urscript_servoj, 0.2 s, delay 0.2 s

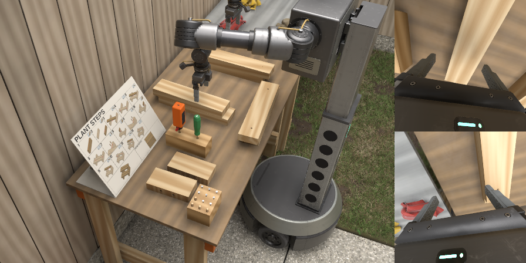R joints 93 34 -111 89 -71 3 144, 560 -296 180, 0 0 -100, 0 100 0, 110. L joints 96 27 -125 109 -58 -4 -3, 470 217 137, -1 0 -100, 13 -99 0, 110. Torso joints 805. Base. Camera -242 1530 1338, 35 -62 -70, -87 -49 0
servoj([1.6304, 0.6014, -1.9305, 1.5453, -1.2457, 0.0567, 2.5157]) # right
rq_move(0) # right
servoj([1.6746, 0.4679, -2.1775, 1.9002, -1.0079, -0.0770, -0.0596]) # left
rq_move(0) # left
set_torso([0.805])
set_base([0.000, 0.000, 0.0000])

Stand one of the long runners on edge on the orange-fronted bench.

servoj([1.6310, 0.6017, -1.9301, 1.5470, -1.2464, 0.0569, 2.5168]) # right
servoj([1.6106, 0.3918, -2.1880, 1.8052, -0.9747, -0.0955, -0.1674]) # left
set_base([0.000, 0.000, 0.0004])
